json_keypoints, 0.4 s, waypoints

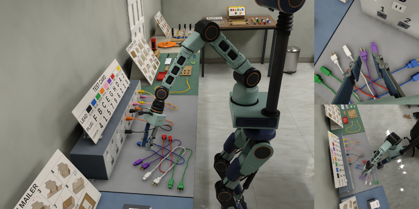R 534 296 125, 31 28 -91, 69 -72 1, 33. Base. Camera 260 1380 968, 16 -86 -48, -99 -15 -7
{"arm": {"points": [497.6, 262.7, 233.6, 515.9, 315.6, 124.3, 552.7, 277.4, 124.7]}, "base": [0.0, 0.0, 0.000]}

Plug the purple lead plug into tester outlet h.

{"arm": {"points": [495.4, 280.8, 185.4, 512.5, 335.0, 76.4, 550.1, 297.5, 76.6]}, "base": [0.1, 0.0, 0.000]}
